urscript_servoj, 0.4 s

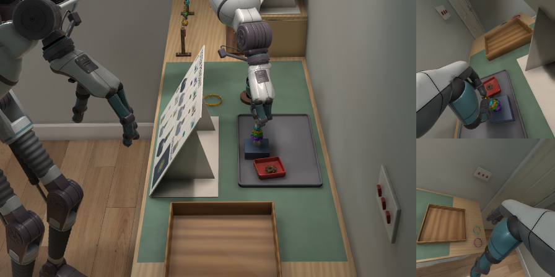R joints 103 58 -46 108 -113 97 -141, 729 -328 420, 0 0 -100, 100 0 0, 119, tips 21 -14 152, 30 130 154, 6 130 155. L joints 132 54 -124 95 104 -32 -11, 789 263 116, 1 1 -100, -72 69 0, 2, tips 24 -41 133, 27 -71 135, 9 -55 80. Torso joints 450. Base. Camera 1518 -1173 1150, -44 70 -56, 85 52 -2
servoj([1.8039, 1.0048, -0.7982, 1.8843, -1.9785, 1.6870, -2.4613]) # right
rq_move(0) # right
set_thumb([0.021, -0.014, 0.152]) # right
set_index([0.030, 0.130, 0.154]) # right
set_middle([0.006, 0.130, 0.155]) # right
servoj([2.3060, 0.9345, -2.1659, 1.6654, 1.8173, -0.5537, -0.1863]) # left
rq_move(252) # left
set_thumb([0.024, -0.041, 0.133]) # left
set_index([0.027, -0.071, 0.135]) # left
set_middle([0.009, -0.055, 0.080]) # left
set_torso([0.450])
set_base([0.000, 0.000, 0.0000])

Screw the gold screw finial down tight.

servoj([1.8000, 1.0053, -0.7995, 1.8822, -1.9792, 1.6839, -2.4627]) # right
servoj([2.0993, 0.8957, -1.8884, 1.4495, 2.1991, -0.9056, -1.0168]) # left
rq_move(255) # left
set_thumb([0.025, -0.048, 0.131]) # left
set_index([0.028, -0.067, 0.133]) # left
set_middle([0.009, -0.055, 0.079]) # left
set_torso([0.451])
set_base([0.000, 0.000, -0.0002])
